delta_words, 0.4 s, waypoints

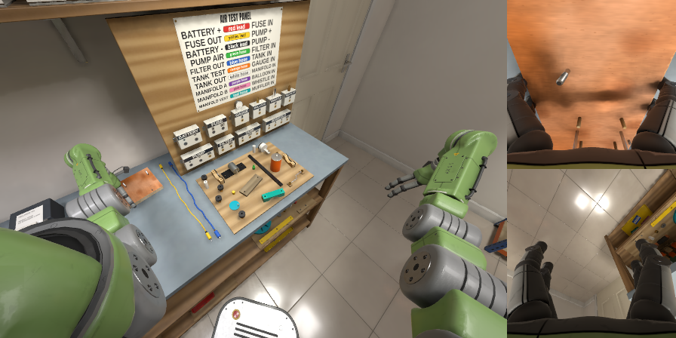R 611 576 385, 0 100 0, -97 0 23, 126, tips 18 -74 147, 18 74 147, -18 74 147, -18 -74 147. L -596 680 443, 0 100 0, 71 0 -70, 126, tips 18 92 134, 18 -91 135, -18 -91 135, -18 94 134. Base. Camera 684, 0 74 67, 100 0 0

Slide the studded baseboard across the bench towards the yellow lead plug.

R left 1 L right 13 down 2 near 2 cw 1t500478510i500537514m500537514r500462515 B500500500
